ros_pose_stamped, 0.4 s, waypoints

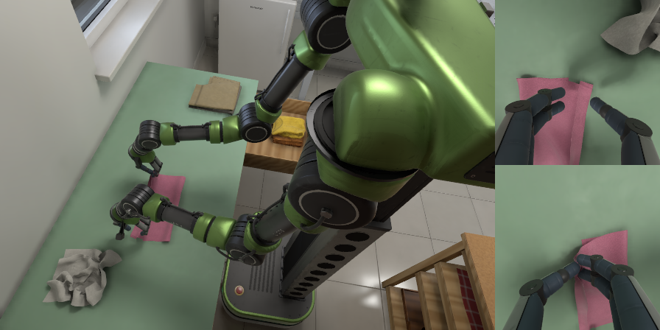R 579 -119 204, -16 1 -99, -99 1 16, 0, tips 0 -5 142, 12 7 144, -12 7 145. L 564 113 193, -5 0 -100, 100 3 -5, 36, tips 0 27 145, 12 -26 147, -12 -26 147. Base. Camera 214 471 1190, 0 -58 -82, -99 -14 9
right_pose: {position: {x: 0.5789, y: -0.1189, z: 0.2036}, orientation: {x: 0.701, y: -0.708, z: -0.058, w: 0.055}}
right_gripper: {position: 0.0000}
right_thumb: {thumb_x: 0.0000, thumb_y: -0.0052, thumb_z: 0.1418}
right_index: {index_x: 0.0115, index_y: 0.0073, index_z: 0.1443}
right_middle: {middle_x: -0.0115, middle_y: 0.0070, middle_z: 0.1447}
left_pose: {position: {x: 0.5639, y: 0.1130, z: 0.1932}, orientation: {x: -0.696, y: -0.717, z: 0.018, w: 0.017}}
left_gripper: {position: 0.0364}
left_thumb: {thumb_x: 0.0000, thumb_y: 0.0275, thumb_z: 0.1454}
left_index: {index_x: 0.0115, index_y: -0.0262, index_z: 0.1466}
left_middle: {middle_x: -0.0115, middle_y: -0.0260, middle_z: 0.1468}
base: {forward: 0.0000, left: 0.0000, turn_left: 0.000}

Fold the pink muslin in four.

right_pose: {position: {x: 0.5787, y: -0.1185, z: 0.2092}, orientation: {x: 0.701, y: -0.708, z: -0.063, w: 0.060}}
right_thumb: {thumb_x: 0.0000, thumb_y: -0.0003, thumb_z: 0.1396}
right_index: {index_x: 0.0115, index_y: 0.0026, index_z: 0.1423}
right_middle: {middle_x: -0.0115, middle_y: 0.0022, middle_z: 0.1427}
left_pose: {position: {x: 0.5638, y: 0.1130, z: 0.1932}, orientation: {x: -0.696, y: -0.717, z: 0.018, w: 0.017}}
left_gripper: {position: 0.0363}
left_index: {index_x: 0.0115, index_y: -0.0263, index_z: 0.1465}
left_middle: {middle_x: -0.0115, middle_y: -0.0261, middle_z: 0.1468}
base: {forward: 0.0001, left: 0.0000, turn_left: 0.000}
